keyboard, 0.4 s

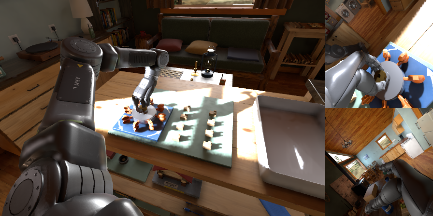R 492 -71 -125, 73 9 68, 68 -23 -70, 96, tips 15 -12 123, 21 106 124, 4 106 125, -13 107 122, -28 104 102. L -107 444 544, -1 100 1, 61 -1 79, 26, tips 14 -26 124, 24 -66 126, 6 -68 125, -10 -43 56, -22 -42 51. Base. Head 49 38. Camera 530, -3 64 77, 100 4 0

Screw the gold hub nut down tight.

L> a1 q23 thumb 1 22 7 index 2 -11 3 middle 0 -12 5
